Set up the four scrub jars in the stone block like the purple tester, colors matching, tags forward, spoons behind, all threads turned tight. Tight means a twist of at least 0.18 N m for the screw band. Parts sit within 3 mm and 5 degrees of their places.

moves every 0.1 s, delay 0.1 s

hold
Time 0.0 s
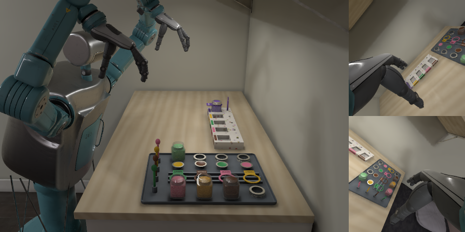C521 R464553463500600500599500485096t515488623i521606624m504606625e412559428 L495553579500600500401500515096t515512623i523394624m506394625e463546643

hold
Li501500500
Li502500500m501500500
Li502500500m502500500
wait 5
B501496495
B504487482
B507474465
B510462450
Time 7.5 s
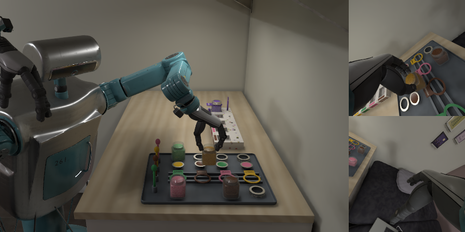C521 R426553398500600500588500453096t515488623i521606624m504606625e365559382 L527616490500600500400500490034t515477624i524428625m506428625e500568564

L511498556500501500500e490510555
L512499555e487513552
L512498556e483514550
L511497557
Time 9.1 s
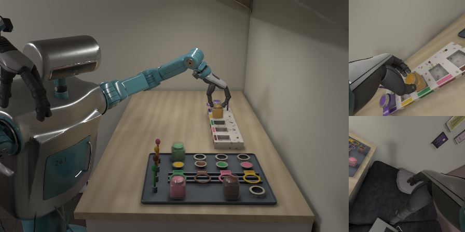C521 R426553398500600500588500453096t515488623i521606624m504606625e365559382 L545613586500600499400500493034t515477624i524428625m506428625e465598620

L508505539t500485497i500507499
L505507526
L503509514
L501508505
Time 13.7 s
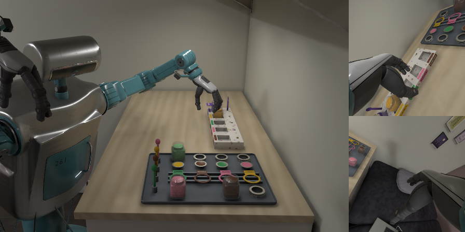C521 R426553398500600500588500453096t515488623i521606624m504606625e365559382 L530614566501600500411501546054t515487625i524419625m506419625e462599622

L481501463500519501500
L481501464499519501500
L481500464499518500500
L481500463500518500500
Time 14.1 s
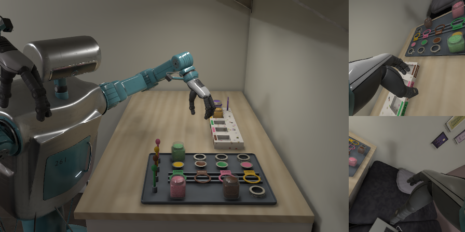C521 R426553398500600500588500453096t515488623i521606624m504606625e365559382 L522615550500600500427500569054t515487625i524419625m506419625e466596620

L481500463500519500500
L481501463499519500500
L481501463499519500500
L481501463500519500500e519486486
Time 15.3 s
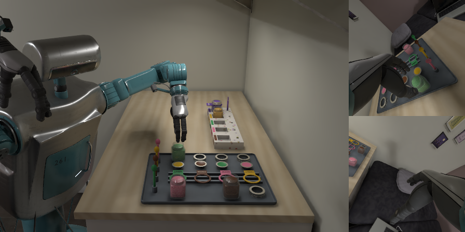C521 R426553398500600500588500453096t515488623i521606624m504606625e365558382 L501619510500600500480500598054t515487625i524419625m506419625e485584604

hold
hold
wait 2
L500500501
hold
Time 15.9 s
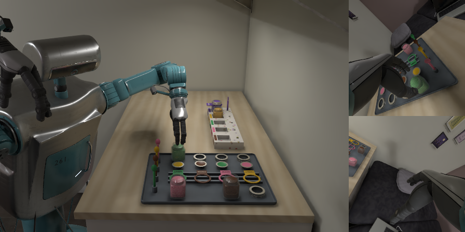C521 R426553398500600500588500453096t515488623i521606624m504606625e365558382 L501620510500600500480500598054t515487625i524419625m506419625e485585604

L500500501
hold
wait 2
L501505500
L501510499500501500500
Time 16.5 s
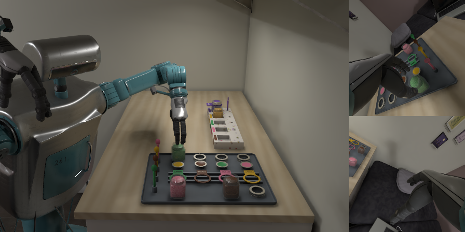C521 R426553398500600500588500453096t515488623i521606624m504606625e365558382 L501621510500600500480500598054t515487625i524419625m506419625e485585604

L500513499
L500513500t500497500i500503500m500503500
L500510500t500491500i500508500m500509500
L500506500t500488500i500512500m500512500
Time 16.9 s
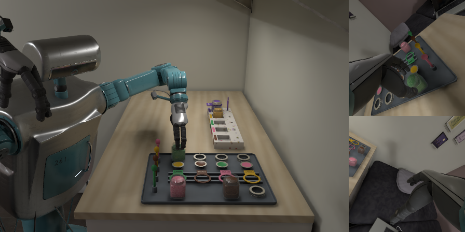C521 R426553398500600500588500453096t515488623i521606624m504606625e365558382 L501626510500600500481500598048t515485625i524422626m506422625e485587604

Lt500498500i500501500m500501500
Lt501493499i500503499m500503499
Lt501488497i499505499m500504498
Lt501483497i499509499m500508498
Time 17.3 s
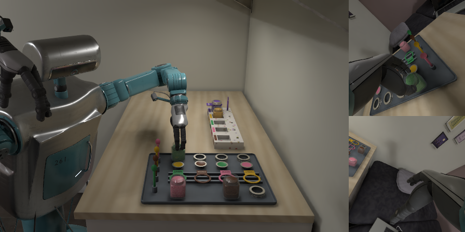C521 R426553398500600500588500453096t515488623i521606624m504606625e365558382 L501626510500600500481500598036t515478624i524427625m506427625e485587604

Lt501486497i499508499
Lt501486497i499509498m500508498
Lt501485497
hold
L500499500
L500494500
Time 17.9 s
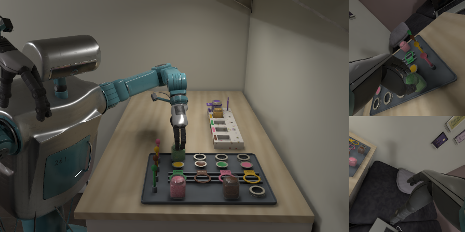C521 R426553398500600500588500453096t515488623i521606624m504606625e365558382 L501626510500600500481500598034t515478624i524428625m506428625e485587604

L501488501
L505486507500498500500
L509487514500496500500
L515489523500492500500
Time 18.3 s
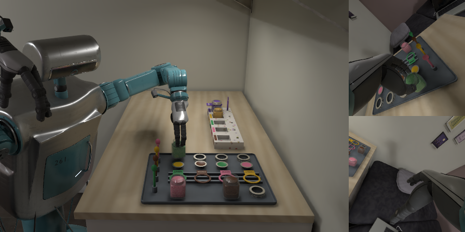C521 R426553398500600500588500453096t515488623i521606624m504606625e365558382 L503622512500600500479500598034t515478624i524428625m506428625e484587606

L519490529500487500500
L521492531500483500500
L521494531500482500500
L521495531500481500500
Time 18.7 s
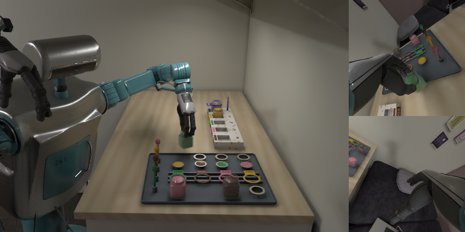C521 R426553398500600500588500453096t515488623i521606624m504606625e365558382 L511618524500600499460501592034t515478624i524428625m506428625e477590613

L521495531500481500500
L521496532501481500500
L520496532501482500500
L520496531500482500500
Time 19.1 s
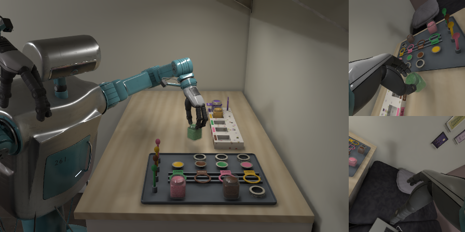C521 R426553398500600500588500453096t515488623i521606624m504606625e365558382 L519617538500600500437500578034t515478624i524428625m506428625e471593617

L521496531500481499500
L521496531501481500500
L521496531501481500500
L521496531500481500500
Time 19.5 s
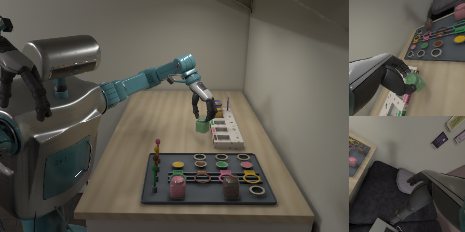C521 R426553398500600500588500453096t515488623i521606624m504606625e365558382 L528615551499600500418500557034t515478624i524428625m506428625e468595619

L520496531500482500500e496504502
L521497531500482500500e498504501
L521497531501481499500e499502500
L521497531501481499500e499500500
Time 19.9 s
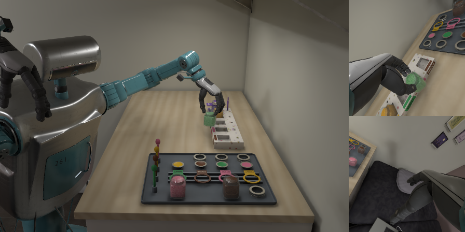C521 R426553398500600500588500453096t515488623i521606624m504606625e365559382 L537614564500600499406500533034t515478624i524428625m506428625e467596619

L520499531500482500500e500499499
L520501529500486500500e500500499
L517503526501490500500e500500499
L511506518501494500500e499501500
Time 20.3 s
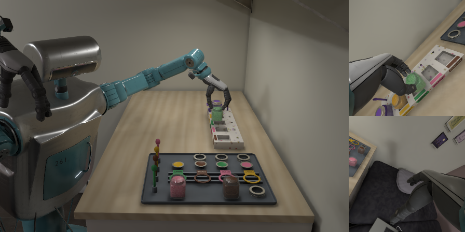C521 R426553398500600500588500453096t515488623i521606624m504606625e365559382 L545614577500600499401500510034t515478624i524428625m506428625e467596619

L506509509e498503501
L503508503
L501505501
hold
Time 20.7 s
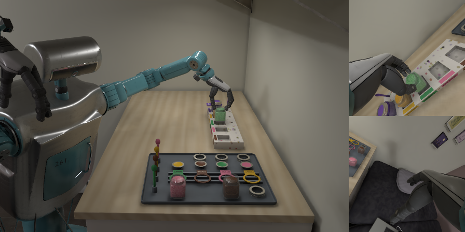C521 R426553398500600500588500453096t515488623i521606624m504606625e365559382 L548617581500600500400500507034t515478624i524428625m506428625e467596620

hold
L500500499
hold
hold
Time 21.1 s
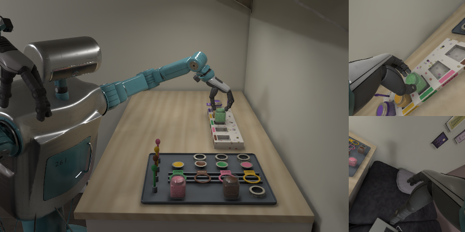C521 R426553398500600500588500453096t515488623i521606624m504606625e365559382 L548618581500600500400500507034t515478624i524428625m506428625e467596620

hold
L499503499500502499500
L499508499500504499500
L500511500
L500512500
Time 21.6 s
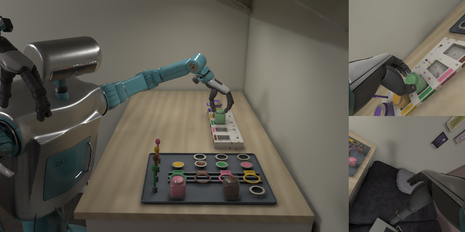C521 R426553398500600500588500453096t515488623i521606624m504606625e365559382 L547620581501600500401501510034t515478624i524428625m506429625e465597620

L500510500
L500507500
hold
hold
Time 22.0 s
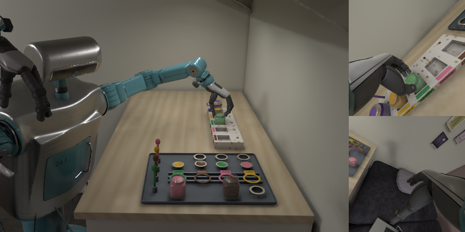C521 R426553398500600500588500453096t515488623i521606624m504606625e365559382 L547624581501600500401501510034t515478624i524428625m506429625e464598621

hold
Lt500492498i500504499m500503499
Lt500501500i500501500m500501500
Li500499500m500499500
Lt500501500i500498500m500498500
Lt500501500i500497500m500497500
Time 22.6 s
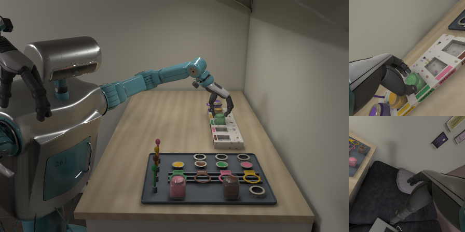C521 R426553398500600500588500453096t515488623i521606624m504606625e365559382 L547624581501600500401501510038t515480625i524427625m507427625e464598621

Lt500502500i500497500m500497500
Lt500507500i500494500m500494500
hold
Lm500496500
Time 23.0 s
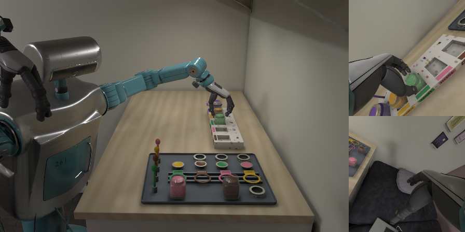C521 R426553398500600500588500453096t515488623i521606624m504606625e365559382 L547624581501600500401501510049t515485625i524421625m507421625e464598621

hold
hold
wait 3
L500494500t500501500i500498500m500499500
L500487499
